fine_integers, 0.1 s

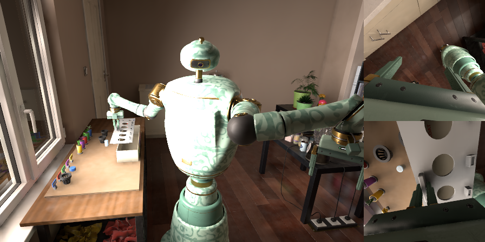R 3 -731 174, 0 0 -100, -71 70 0, 12. L 212 580 393, 0 0 -100, 0 -100 0, 110. Base. Camera 951 556 772, -76 -56 -33, -60 80 1
256,-73075,17394,12137,-28976,-39,1151,21210,57978,39252,-31373,-4,32,11000,0,0,0

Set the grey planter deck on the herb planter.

-1581,-71191,17377,12124,-28991,-187,0,21235,57985,39237,-31382,-2,41,11000,-1,-3,4
